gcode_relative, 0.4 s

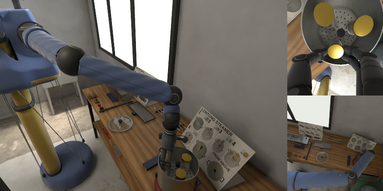R 412 -1103 209, 0 0 -100, -81 -58 0, 43, tips 0 -33 176, 15 32 178, -15 31 178. Base. Camera -15 -1479 916, 51 69 -51, 80 -60 -1

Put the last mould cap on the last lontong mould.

G91 G1 X-0.7 Y-0.4 Z18.6 A0.0 B0.0 C0.0 S47.4
M100 (thumb) 0.0 -1.5 0.2
M100 (index) 0.0 2.7 0.0
M100 (middle) 0.0 2.7 0.0
